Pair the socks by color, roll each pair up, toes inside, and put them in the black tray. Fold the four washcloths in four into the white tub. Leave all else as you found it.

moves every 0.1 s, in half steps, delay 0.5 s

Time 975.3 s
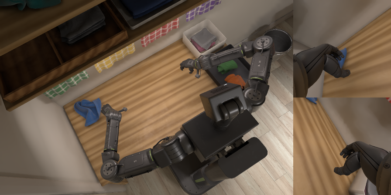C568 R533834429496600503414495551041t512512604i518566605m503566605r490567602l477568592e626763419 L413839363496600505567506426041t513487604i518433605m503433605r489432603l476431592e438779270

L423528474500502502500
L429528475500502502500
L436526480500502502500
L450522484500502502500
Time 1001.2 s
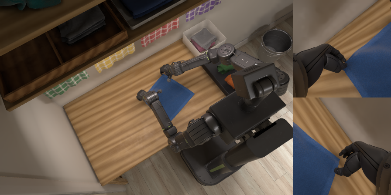C568 R499859434501600499425502566042t512511603i519565607m503567605r489567602l476568592e586785424 L465857393501600499573498431002t514466603i518450605m504451605r489456602l477455592e517830313

R494506501500496500500e492516485
R494504501e496518485
R496502501500498500500e498518488
R498504500e498518488
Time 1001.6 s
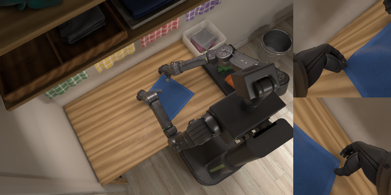C568 R497860435501600498423502564044t512511604i518567605m503568605r489568602l477569592e584785423 L465857393501600499573498431002t514466603i518450605m504451605r489456602l477455592e517830313

R500508500e498516488
R502512498e498518488
R502518500e498518484
R502522498e496522481
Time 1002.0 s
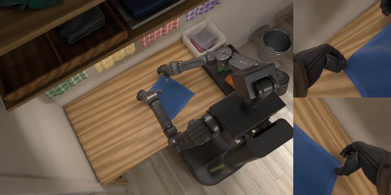C568 R495861435501600499422502563044t512511604i518567605m503568605r489568602l477569592e583787421 L465857393501600499573498431002t514466603i518450605m504451605r489456602l477455592e517830313

R502524498e495522479
R502522498e495520479
R504518499
R504512499
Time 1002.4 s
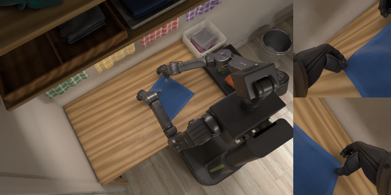C568 R495863435502600499422502562044t512511604i518567605m503568605r489568602l477569592e583790419 L465857393501600499573498431002t514466603i518450605m504451605r489456602l477455592e517830313

hold
hold
hold
Rt500504500i500496500m500496500r500496500l500496500
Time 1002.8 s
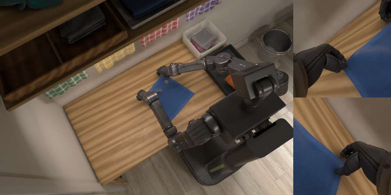C568 R494867435502600499422502562044t512511604i518567605m503568605r489568602l477569592e582794416 L465857393501600499573498431002t514466603i518450605m504451605r489456602l477455592e517830313

Rt500505500i500495500m500495500r500495500l500495500
Rm500495500r500495500
R502500500t500502500i500499500m500499500r500496500l500496500
Rt501515497i500493499m500496499r500495500l500495500
Rt502527493i499487497m500493498
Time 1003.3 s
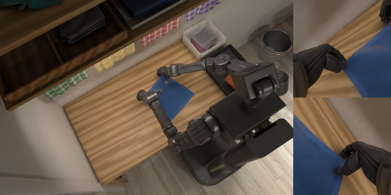C568 R495868435502600499422502562044t512511604i518567605m503568605r489568602l477569592e582795415 L465857393501600499573498431002t514466603i518450605m504451605r489456602l477455592e517830313

Rt503528491i499486497m500492498r500496500l500496500
Rt501514496m500494499r500495500l500495500
Rt500502500i500496500m500496500r500494500l500494500
Rt501507498i500492499m500495500r500494500l500495500
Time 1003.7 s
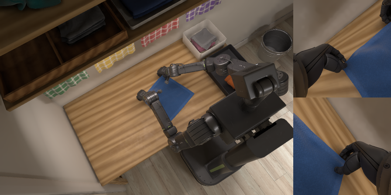C568 R494868435502600499422502562035t512514604i518563605m503563605r489562602l477563592e582795414 L465857393501600499573498431002t514466603i518450605m504451605r489456602l477455592e517830313

Ri500491498m500495499l500496500
Rt502517492i500486495m501493498r500496500l500497500
Rt502519491i500485495m501493498r500497500l500497500
Rt502519490r500497500l500497500
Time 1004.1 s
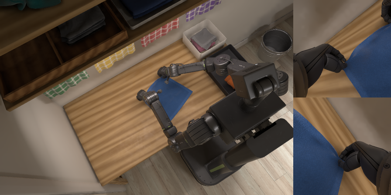C568 R494868436501600499422502562005t514536600i517553603m503554603r489556602l477557592e582795414 L465857393501600499573498431002t514466603i518450605m504451605r489456602l477455592e517830313

Rt502520490i500484494m500493498r500497500l500497500
Rt502520489i499483493m500492497l500497500
Rt502521489i499482493m500492497r500498500
Rm500492497r500498500l500498500
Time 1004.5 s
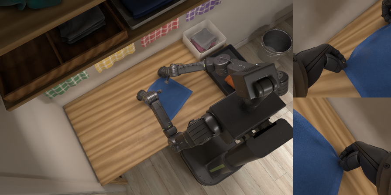C568 R494868436501600499422502562002t514536600i517551604m504550603r489550602l477552592e582795414 L465857393501600499573498431002t514466603i518450605m504451605r489456602l477455592e517830313

Rm500492497
Rt502522488i497482493m500491497r500498500l500498500
hold
Ri498481492m501491496
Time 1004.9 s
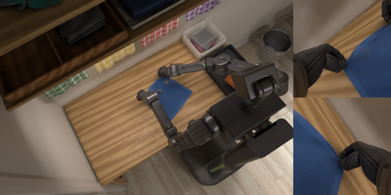C568 R494868436501600499422502562001t514537601i517551605m504549604r489547602l476548592e582795414 L465857393501600499573498431002t514466603i518450605m504451605r489456602l477455592e517830313

Rt504523488m501490496r500499500l500499500
Ri501480492r500499500
Rt505523487l500499500
R504498499i499479491m502489495r500498500l501498500
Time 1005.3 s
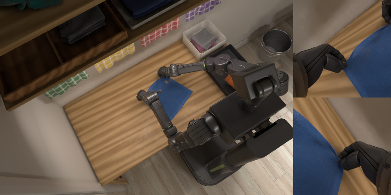C568 R494868435501600499422502562000t514537601i519550605m503549605r489545602l476546592e582795414 L465857393501600499573498431002t514466603i518450605m504451605r489456602l477455592e517830313

R504490497t503524486i494482492m502489495
R505482495
R507472495l500499500
R507466495i492484493r500499500
R507462495
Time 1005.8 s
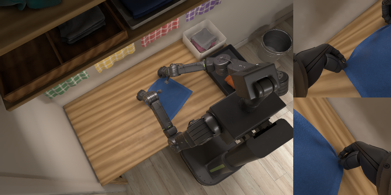C568 R494868436501600499422502562000t514538602i522548605m502548606r489543602l476545592e582795414 L465857393501600499573498431002t514466603i518450605m504451605r489456602l477455592e517830313

R507466495i493483492
R505468495i497481491m501489495l500499500
R505474495
R504478497r500499500
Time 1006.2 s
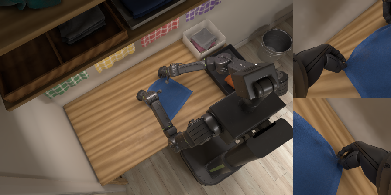C568 R495866435502600499422502562000t515538602i525546605m503547605r489542602l477543592e583794416 L465857393501600499573498431002t514466603i518450605m504451605r489456602l477455592e517830313

R502486496t505524486
hold
hold
hold
